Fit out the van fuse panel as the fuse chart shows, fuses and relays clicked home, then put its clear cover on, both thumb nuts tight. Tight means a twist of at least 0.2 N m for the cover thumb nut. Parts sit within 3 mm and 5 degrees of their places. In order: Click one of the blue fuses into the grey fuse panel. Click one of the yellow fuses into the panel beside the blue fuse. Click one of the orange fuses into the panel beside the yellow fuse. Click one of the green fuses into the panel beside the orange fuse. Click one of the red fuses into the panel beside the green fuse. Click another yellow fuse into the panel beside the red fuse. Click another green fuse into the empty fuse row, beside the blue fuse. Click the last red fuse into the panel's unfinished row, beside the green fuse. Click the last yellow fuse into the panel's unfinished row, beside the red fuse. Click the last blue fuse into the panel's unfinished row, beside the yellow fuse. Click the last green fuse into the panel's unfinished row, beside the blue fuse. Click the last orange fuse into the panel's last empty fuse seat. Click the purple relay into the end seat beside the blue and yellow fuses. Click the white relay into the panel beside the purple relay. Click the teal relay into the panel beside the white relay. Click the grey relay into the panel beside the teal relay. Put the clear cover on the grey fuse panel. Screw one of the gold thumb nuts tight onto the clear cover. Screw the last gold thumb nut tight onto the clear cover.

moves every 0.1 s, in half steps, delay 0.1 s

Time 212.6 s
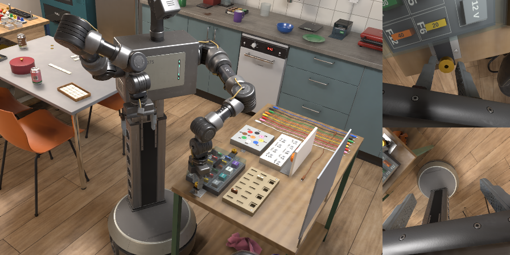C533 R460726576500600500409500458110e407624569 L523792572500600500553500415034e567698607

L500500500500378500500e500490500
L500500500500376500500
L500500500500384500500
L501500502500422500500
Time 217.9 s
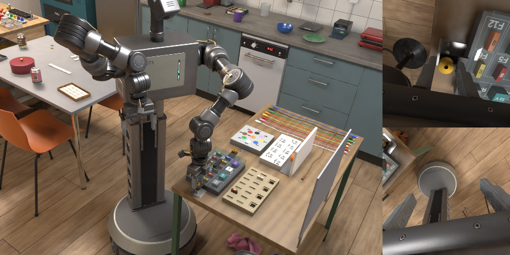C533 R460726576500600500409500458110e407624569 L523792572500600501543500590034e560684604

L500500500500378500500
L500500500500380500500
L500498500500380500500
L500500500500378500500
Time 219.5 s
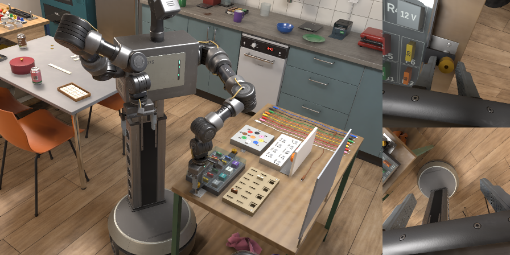C533 R460726576500600500409500458110e407624569 L523792572500600500465500406034e567699607

L500500500500378500500e496494497
L501500502500378500500e500498500
L500498500500378500500e496492497
L498500501500380500500e501500502
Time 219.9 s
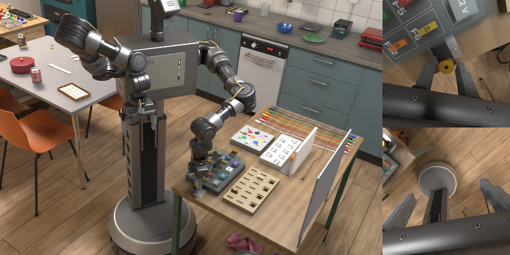C533 R460726576500600500409500458110e407624569 L524792572500600500544500410034e567698607

L500500500501378502500e500502500
L500500500501378502500e499500498
L503500501500376500500e500502500
L501500502500404500500
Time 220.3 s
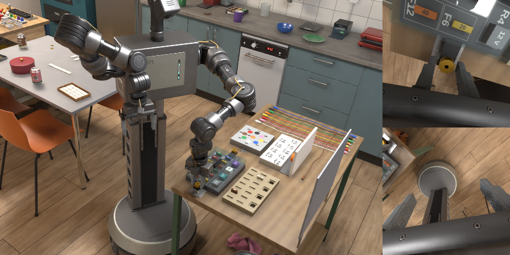C533 R460726576500600500409500458110e407624569 L523792572500600500595500470034e566698607

L500498500500446500500
hold
hold
L498502501500500500466
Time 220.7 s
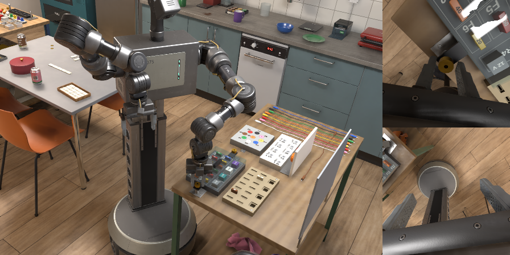C533 R460726576500600500409500458110e407624569 L524792572500600500600500504034e567699607

hold
hold
hold
hold
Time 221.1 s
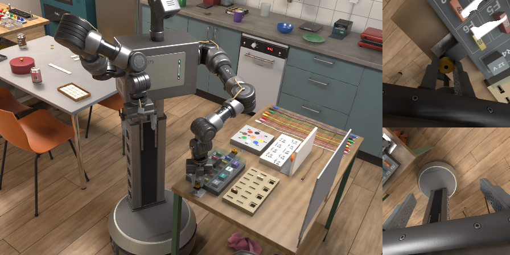C533 R460726576500600500409500458110e407624569 L524792572500600500600500504024e567700607

hold
L500498500500526500500
L500498500500568500500e495478496
L500498500500604500500
L500498500500620500500
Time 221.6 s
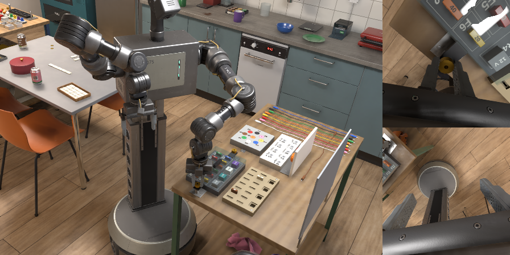C533 R460726576500600500409500458110e407623569 L524792572500600500597500477024e566697606

L500498500500622500500e489466492
L498500501500622500500
L498500501500622500500
L498500501500622500500e485468492
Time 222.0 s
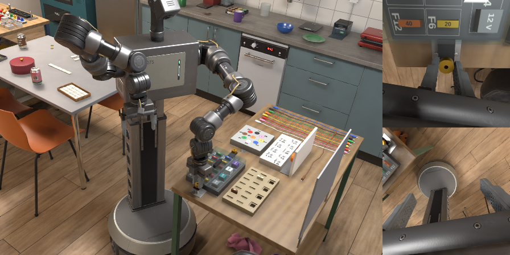C533 R460726576500600500409500458110e407624569 L524792572500600500551500414024e564691605

L498500501500624500500
L498500501500622500500
L498500501500622500500e481468494
L499500503500622500500e486476496
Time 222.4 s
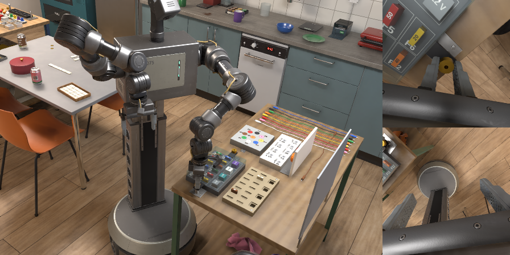C533 R460726576500600500409500458110e407624569 L524792572500600500482500402024e561686604

L499500503500622500500e492484497
L499500503500622500500e500498500
L499500503500622500500e500500500
L499500503500622500500e504500500
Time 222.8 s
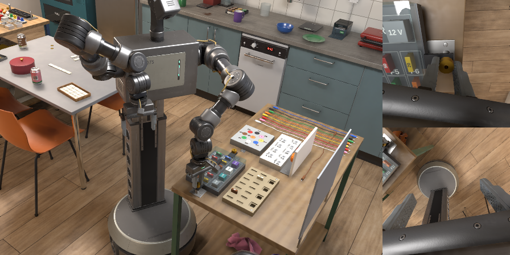C533 R460727576500600500409500458110e407624569 L524792572500600500416500445024e559683603

L499500503500622500500e504502500
L499500503500622500500e504500500
L499500503500622500500e500502500
L499500503500624500500e500502500
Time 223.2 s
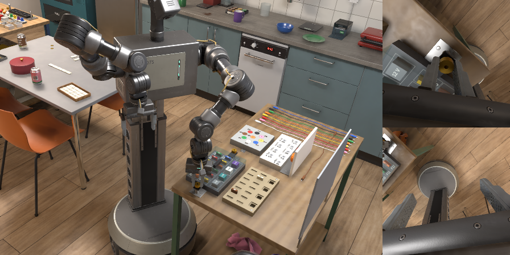C533 R460726576500600500409500458110e407624569 L524792572500600500405500532024e559683603

L499500503500622500500e504500500
L499500503500622500500e500500500
L499500503500622500500e504500500
L499500503500622500500e500502500
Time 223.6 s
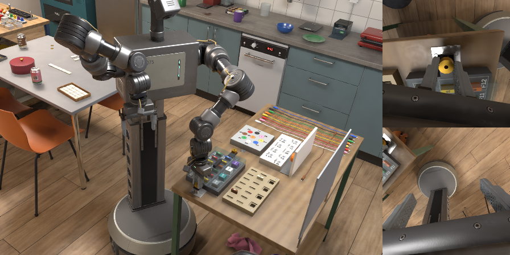C533 R460727576500600500409500458110e407624569 L523792572500600500458500591024e559683603

L501500502500622500500e500500500
L501500502500620500500
L501500502500622500500
L501500502500622500500
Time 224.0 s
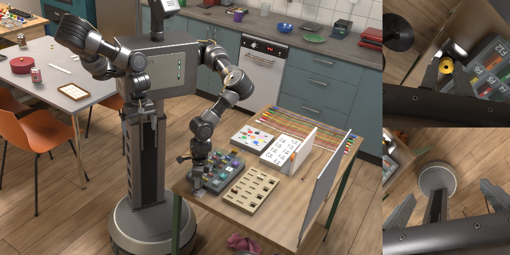C533 R460726576500600500409500458110e407624569 L523792572500600500537500593024e558681603

L501500502500598500500
L501500502500554500500
hold
hold
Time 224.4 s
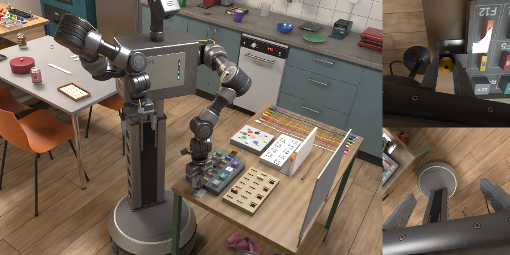C533 R460726576500600500409500458110e407624569 L524792572500600500580500560024e555678603

hold
L501500502500498500510
hold
hold
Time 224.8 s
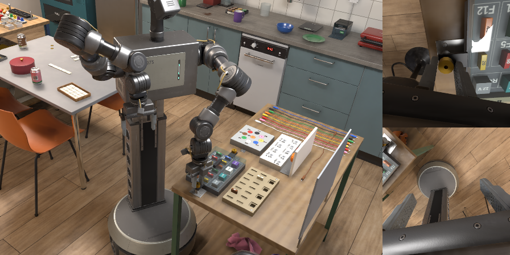C533 R460726576500600500409500458110e407624569 L524792572500600500580500560034e555678603

hold
L499498498500476500500
L499498498500432500500
L500500500500396500500
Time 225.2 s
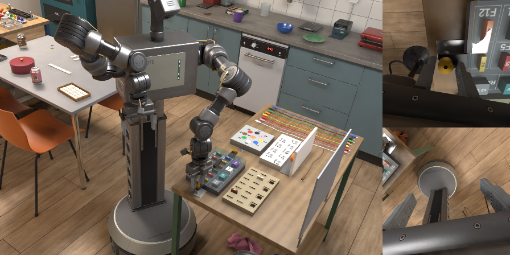C533 R460726576500600500409500458110e407624569 L523792572500600500568500574034e556679603

L500500500500382500500
L501500502500380500500
L500500500500378500500
L500500500500378500500
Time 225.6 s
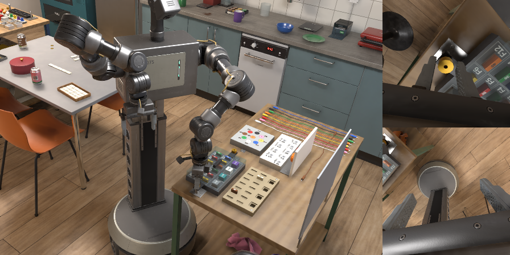C533 R460726576500600500409500458110e407624569 L524792572500600500495500600034e561685604

L500500500500378500500
L500500500500378500500
L500500500500378500500
L498500501500378500500
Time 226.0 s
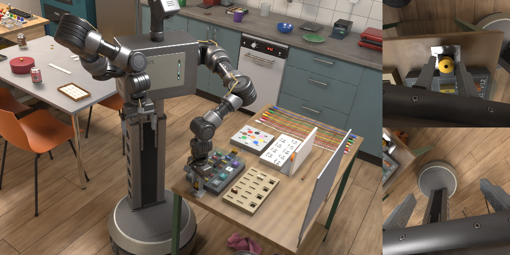C533 R460726576500600500409500458110e407624569 L523792572499600500424499565034e565692605

L500500500500378500500
L500500500500378500500
L500500500500378500500
L500500500502378499500e502510504
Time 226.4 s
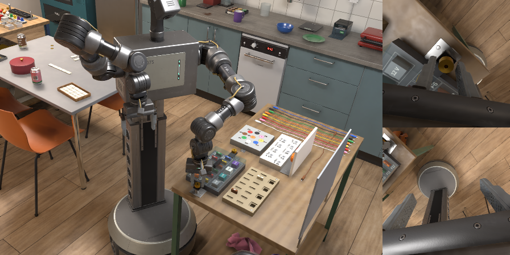C533 R460726576500600500409500458110e407624569 L523792572499600500400499500034e566697606

L500500500502378499500
L500498500500378500500e499492498
L500500500500378500500
L500500500500378500500e500496500
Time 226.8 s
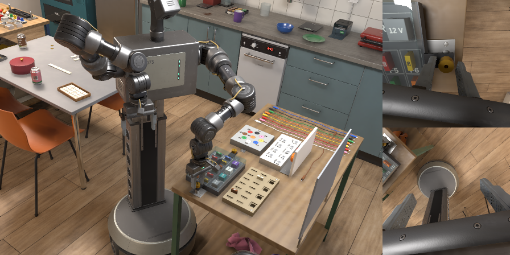C533 R460726576500600500409500458110e407624569 L523792572500600500439500421034e567699607

L501500502500378500500e500500500
L500500500500378500500e496490497
L500500500500378500500
L500500500500378500500e496498497
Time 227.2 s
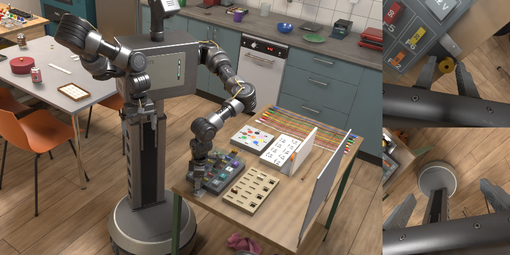C533 R460726576500600500409500458110e407623569 L523792572500600500515500401034e567699607

L501500502502378499500
L500500500500378500500e496494497
L500500500500376500500e496496497
L501500502500378500500e499492498
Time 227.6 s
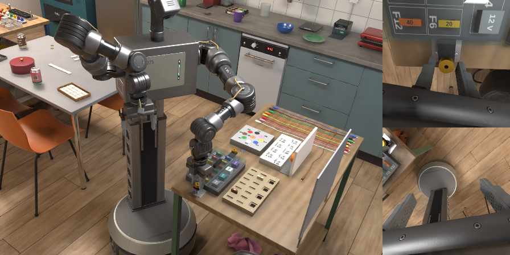C533 R460726576500600500409500458110e407624569 L524792572500600500582500443034e566698606

L499500503500378500500
L500498500500402500500
L500500500500446500500
L502500499500482500500
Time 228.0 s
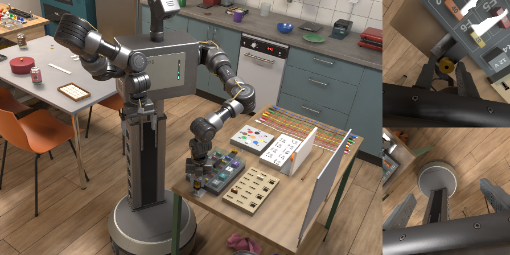C533 R460726576500600500409500458110e407624569 L524792572500600500600500503034e567701607

hold
L500500500500500500466
hold
hold
hold
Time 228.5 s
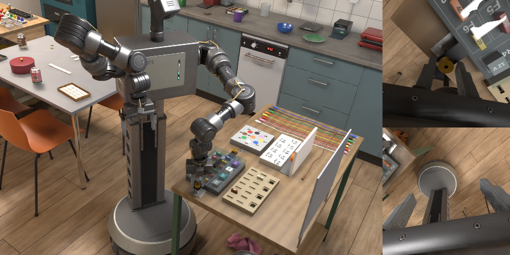C533 R460726576500600500409500458110e407624569 L524792572500600500600500504024e567701607

hold
hold
L500500500500524500500
L500500500500568500500e499478498
L500500500500604500500
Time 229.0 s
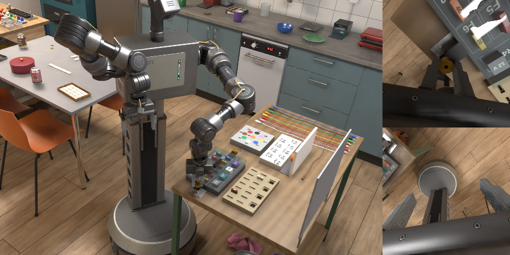C533 R460726576500600500409500458110e407624569 L524792572500600500600500495024e566700607

L500500500500618500500
L498500501500622500500
L498500501500622500500e490468494
L498500501500622500500
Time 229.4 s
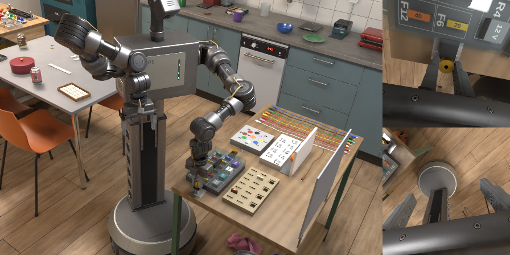C533 R460726576500600500409500458110e407624569 L524792572500600500567500426024e565694606

L498500501500622500500
L499500503500624500500e486464494
L499500503500622500500
L499500503500622500500
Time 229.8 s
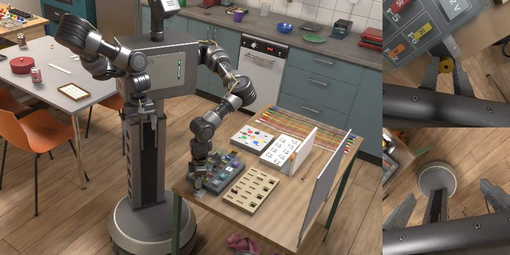C533 R460727576500600500409500458110e407624569 L524792572500600500493500400024e562687604

L499500503500622500500
L499500503500622500500
L499500503500622500500e492488497
L499500503500620500500e497496499
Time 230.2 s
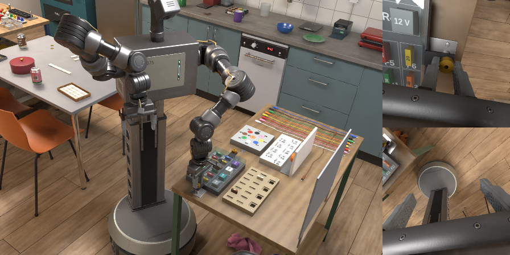C533 R460726576500600500409500458110e407624569 L524792572500600500423500437024e559683603

L499500503500622500500e503506501
L499500503500622500500
L499500503500622500500e500502500
L499500503500622500500e500502500
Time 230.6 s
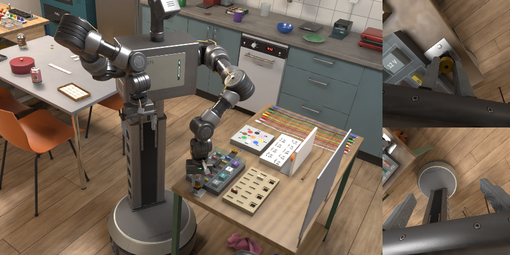C533 R460726576500600500409500458110e407624569 L524792572500600500401500512024e559682603

L499500503500620500500e504502500
L499500503500622500500e500504500
L499500503500622500500e500504500
L499500503500622500500e502498499
